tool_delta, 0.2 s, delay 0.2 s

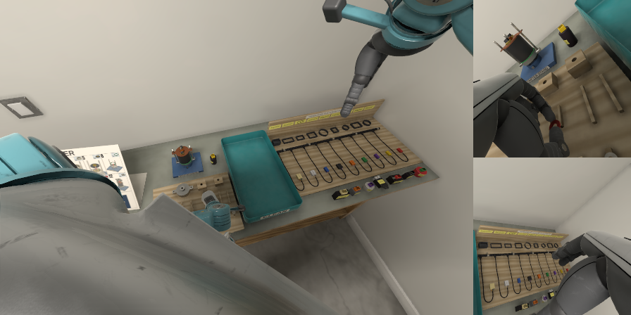R 225 205 310, 0 100 0, 55 0 84, 96, tips 15 -12 123, 21 106 124, 4 106 125. L -103 741 307, -4 100 8, 54 9 -84, 4, tips 18 -33 106, 19 -59 108, 6 -45 64. Base. Camera 782, 0 79 61, 100 0 0

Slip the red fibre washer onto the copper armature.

R500500500 L499404465501497475496t499498499i501504498m500500500 B500500500
